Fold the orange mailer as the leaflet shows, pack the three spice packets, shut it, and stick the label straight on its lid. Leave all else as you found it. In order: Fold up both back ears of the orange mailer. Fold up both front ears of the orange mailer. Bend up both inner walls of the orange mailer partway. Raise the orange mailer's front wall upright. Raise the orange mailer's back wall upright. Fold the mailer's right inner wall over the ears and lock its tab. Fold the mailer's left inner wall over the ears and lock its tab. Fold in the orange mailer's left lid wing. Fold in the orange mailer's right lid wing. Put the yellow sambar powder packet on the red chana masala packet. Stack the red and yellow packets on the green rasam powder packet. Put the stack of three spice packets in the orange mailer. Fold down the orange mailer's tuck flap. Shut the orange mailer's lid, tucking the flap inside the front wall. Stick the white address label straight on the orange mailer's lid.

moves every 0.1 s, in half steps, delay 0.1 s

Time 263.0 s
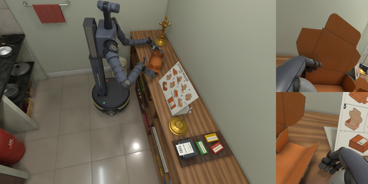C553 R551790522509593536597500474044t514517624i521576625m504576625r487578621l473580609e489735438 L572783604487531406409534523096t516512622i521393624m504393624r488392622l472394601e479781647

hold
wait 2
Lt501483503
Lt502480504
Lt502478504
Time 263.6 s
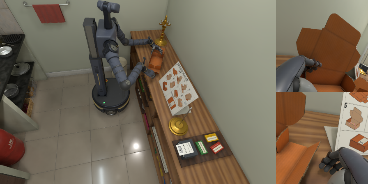C553 R551790522509593536597500474044t514517624i521576625m504576625r487578621l473580609e489735438 L572783604487531406409534524095t517503624i521393624m504393624r488391622l472394601e479781647

Lt502482502
Lt501489501
Lt500498499
hold
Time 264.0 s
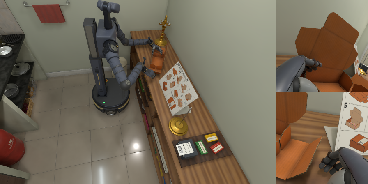C553 R551790522509593536597500474044t514517624i521576625m504576625r487578621l473580609e489735438 L572783604487531406409534524087t519495626i521393624m504393624r488390621l472394601e479781647

hold
hold
hold
hold
R516510510
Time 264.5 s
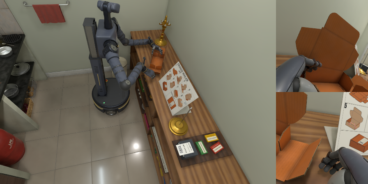C553 R551790522509593536597500474044t514517624i521576625m504576625r487578621l473580609e489735438 L572783604487531406409534524090t519498625i521393624m504393624r488390621l472394601e479781647

R530520521500498500500
R535524527500496500500
R537522527499496498500
R538516524499500494500
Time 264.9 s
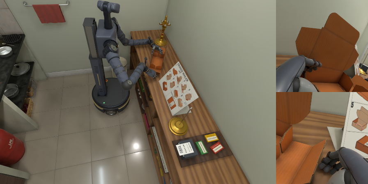C553 R557794526509593536597500476044t514517624i521576625m504576625r487578621l473580609e495739443 L572783604487531406409534524090t519498625i521393624m504393624r488390621l472394601e479781647

R541512520497504490500
R543510519497506488500e527518529
R540508518496506487500
R525504515494502478500r500502501
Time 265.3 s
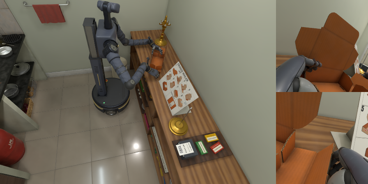C553 R566796531517593534596492474044t514517624i521576625m504576625r487576621l473580609e500743449 L572783604487531406409534524090t518498625i521393624m504393624r488390621l472394601e479781647

R506500508492498470500t501499500
R496498506490498465500
R495498509489504463500
R496492515488512466500t500500501
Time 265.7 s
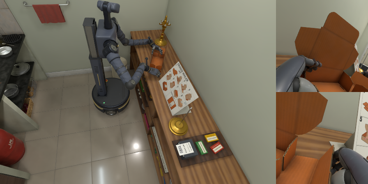C553 R568795532537589528592470475045t515517624i521576625m504576625r487578622l473580609e498749451 L572783604487531406409534524090t518498625i521393624m504393624r488390621l472394601e479781647

R497484521487514468500
R501472526484502472500i500500501e517518530
R503464530480488476500i501500501
R508464534475482481500
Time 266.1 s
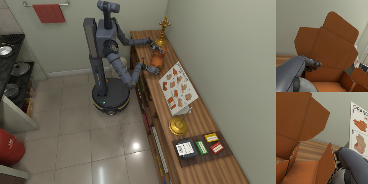C553 R569790536556581517582448476046t515516625i520577626m504576625r487578622l473580609e501754457 L572783604487531406409534524090t518498625i521393624m504393624r488390621l472394601e479781647

R508470534473484484500
R504482522482490491500t500500499
hold
Ri501499499
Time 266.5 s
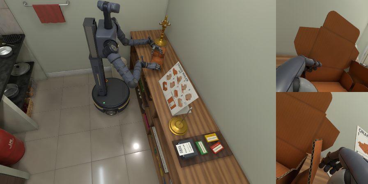C553 R570785541562577511578438492045t515517625i521578626m504576625r487578622l473580609e504753459 L572783604487531406409533524090t518498625i521393624m504393624r488391622l472394601e479781647

hold
hold
Ri500499500 Lt499507499r500500501
Lt497517497r500500501
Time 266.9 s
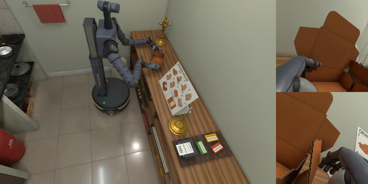C553 R570785541562577511578438492045t515516624i521577625m504576625r487578622l473580609e504753459 L572783604487531406409533524091t518500625i521393624m504393624r488391622l472394601e479781647

Lt497518496r500501500
Lt495516495r499502500
R501500502 Lt493512495
Ri500501500 Lt492502498
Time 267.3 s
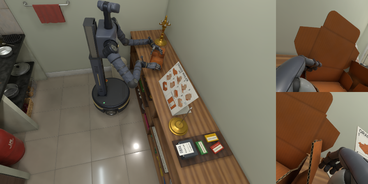C553 R570785541562577511578438492045t515516624i521576625m504576625r487578622l473580609e504753459 L572783604487531406409533524096t513522619i521393624m504393624r489389621l472394601e479781647

Lt494492502
hold
hold
hold
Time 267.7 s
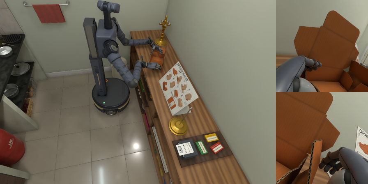C553 R570785541562577511578438492045t515516624i521577625m504576625r487578622l473580609e504753459 L572783604487531406409533524096t508516620i521393624m504393624r489389621l472394601e479781647

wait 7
Ri501501500
hold
Ri501501501
Ri501500501 L502502499t507500501i500504502m500504501r498508501l500504502
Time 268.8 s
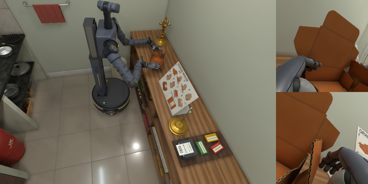C553 R570785541562577511578438492046t515516624i521578626m504576625r487578622l473580609e504753459 L572783604487531406409533523096t508515621i521394624m504393624r489389621l472394601e479781647

L505502497
L507502497
L507500497t503491503m500503500r498507500l500504502
L507500497t501476505i500508502m500507500
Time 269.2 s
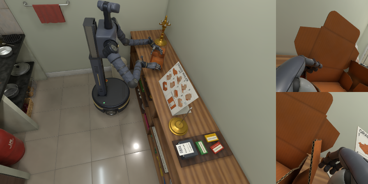C553 R570785541562577511578438492045t515516624i522578626m504576625r487578622l473580609e504753459 L573783604487531406409533524096t514515621i521398625m504397625r489396621l472398603e480780646

Ri500499499 Lt501462505i499516503m500510500
L504502498t501466503m500508501
Lt501478501i500507501m500509500r498504501l501503502
Ri500499500 Lt500495500i500501499m500504500r498511501l501508504
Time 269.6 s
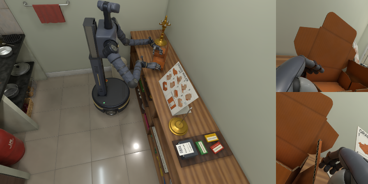C553 R570785541562577511578438492045t515516624i521577625m504576625r487578622l473580609e504753459 L574783604487531406409533524057t515482627i520413628m504407626r488400621l472400605e481780646

Lt500500499i500512497m500513499r500513501l501505502
Lt500497497i500513497m500515499r500519500l500499500
Lt500496498i500509498r500519500l500499499
Ri500501500 Lt500499499i501501500m500506500l500508503
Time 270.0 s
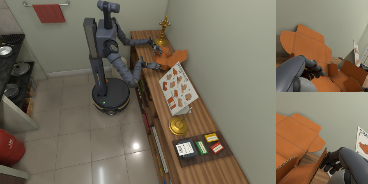C553 R570785542562577511578438492045t515516624i521576625m504576625r487578622l473580609e504753459 L574783603487531406408532524043t515482625i520425625m504423625r487419622l473402606e481780646

Li501500500m500503500r500501500l499492496
Lt500499499i500499500r500501500l500508503
L498498501t500499500l500506502
Lr500501500l500498499
